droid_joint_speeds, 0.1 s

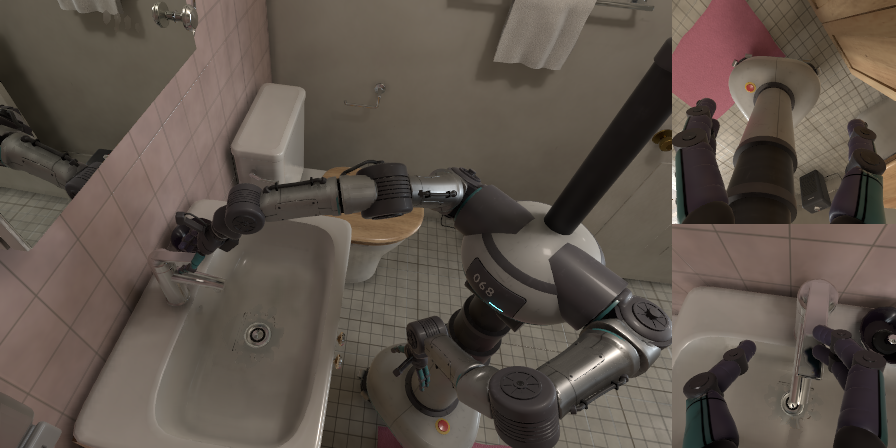R joints 122 -2 -42 53 37 -36 88, 533 -362 1034, 60 -36 -71, -51 -86 0, 38, tips 0 -25 96, 8 24 97, -8 24 97. L joints 92 -2 55 105 82 55 19, 224 -25 754, 0 0 -100, 0 -100 0, 83, tips 0 50 96, 8 -49 97, -8 -49 97. Torso joints 278. Camera 584 99 1610, -42 -49 -76, -80 60 6

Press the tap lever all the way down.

[0.67, -0.51, 0.18, 1.12, 0.07, 0.26, -0.20, 0.31, 0.000, -0.034, 0.000, 0.000, 0.034, -0.001, 0.000, 0.035, 0.000, 0.00, 0.00, 0.00, -0.01, 0.01, 0.00, -0.01, 0.00, 0.000, 0.000, 0.000, 0.000, 0.000, 0.000, 0.000, 0.000, 0.000, 0.000]
